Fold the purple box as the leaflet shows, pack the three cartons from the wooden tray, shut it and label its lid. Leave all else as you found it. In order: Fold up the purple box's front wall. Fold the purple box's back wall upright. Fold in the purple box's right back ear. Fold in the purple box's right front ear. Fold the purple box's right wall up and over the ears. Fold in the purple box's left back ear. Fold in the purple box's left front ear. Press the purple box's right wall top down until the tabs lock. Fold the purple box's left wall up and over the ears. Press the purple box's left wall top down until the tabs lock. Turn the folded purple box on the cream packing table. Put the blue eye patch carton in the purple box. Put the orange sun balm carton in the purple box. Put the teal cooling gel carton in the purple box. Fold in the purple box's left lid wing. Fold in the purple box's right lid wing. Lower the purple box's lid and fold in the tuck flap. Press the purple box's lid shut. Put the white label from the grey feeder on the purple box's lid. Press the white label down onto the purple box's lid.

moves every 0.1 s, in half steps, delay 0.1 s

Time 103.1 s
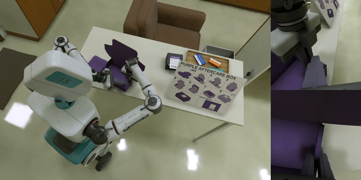C564 R505790403500600500584500446009e535714334 L500771394581558510513500401000e395731443

R500500500 L489470499500500509540
L473454496501500503540
L453444497501502503540
L441438503504506502524
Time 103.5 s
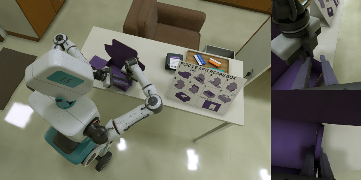C564 R505790403500600500584500446009e534714334 L496764393578562510513500401047e392723443

L434458526508516506500
L431480547513526511500e384486515
L430496562519536511500e370500508
L430504571523540513500e374512499
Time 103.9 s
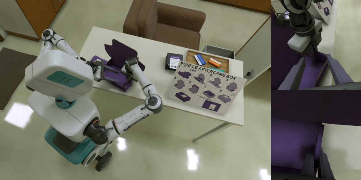C564 R505790403500600500584500446009e535714334 L481756400575566504498508400060e369720446

L431508573522540515500e389514491
L430508571522542515500
L430508571522542515500
L428508570522542515500
